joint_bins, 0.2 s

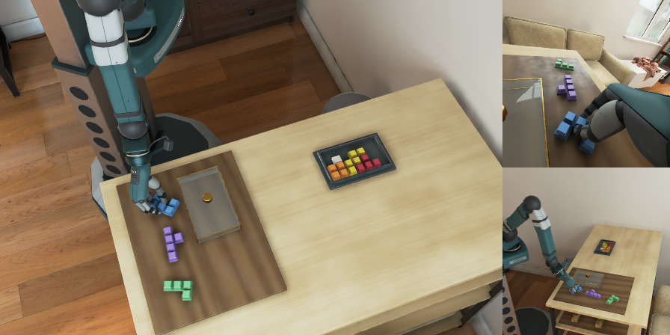R joints 64 39 133 -33 40, 298 -409 28, 43 1 -90, -9 -99 -5, 7, tips 15 30 125, 16 60 126, 7 44 73. Torso joints 618. Base. Camera 788 -967 1372, -19 48 -86, 94 34 -2

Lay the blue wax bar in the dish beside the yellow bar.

128 128 128 128 128 0 128 128 128 128 128 128 128 128 127 128 128 128 128
